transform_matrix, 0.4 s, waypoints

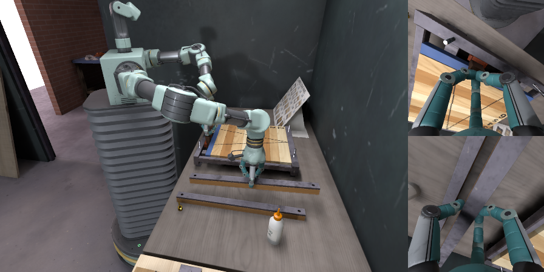R 462 -528 95, -2 -6 -100, 42 90 -6, 19, tips 0 -31 147, 8 9 142, -2 8 146. L 373 -174 126, 1 0 -100, -58 82 0, 0, tips 0 5 141, 6 -2 141, -4 -3 141. Base. Camera 156 -1166 663, 17 86 -48, 98 -21 -3
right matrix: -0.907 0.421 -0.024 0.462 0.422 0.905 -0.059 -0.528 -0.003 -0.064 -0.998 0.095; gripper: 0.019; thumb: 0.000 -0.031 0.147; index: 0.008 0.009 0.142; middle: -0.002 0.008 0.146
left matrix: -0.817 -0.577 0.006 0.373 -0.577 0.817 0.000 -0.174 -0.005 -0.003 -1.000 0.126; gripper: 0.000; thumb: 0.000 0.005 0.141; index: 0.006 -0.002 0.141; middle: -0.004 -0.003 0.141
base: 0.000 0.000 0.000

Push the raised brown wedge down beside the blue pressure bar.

right matrix: -0.911 0.411 -0.030 0.463 0.412 0.909 -0.064 -0.528 0.001 -0.071 -0.997 0.098; gripper: 0.003; thumb: 0.000 -0.005 0.135; index: -0.008 -0.005 0.129; middle: 0.020 -0.012 0.123
left matrix: -0.818 -0.575 0.007 0.373 -0.575 0.818 0.001 -0.173 -0.006 -0.003 -1.000 0.123; gripper: 0.045; thumb: 0.000 -0.022 0.119; index: -0.030 0.017 0.103; middle: 0.031 0.017 0.103
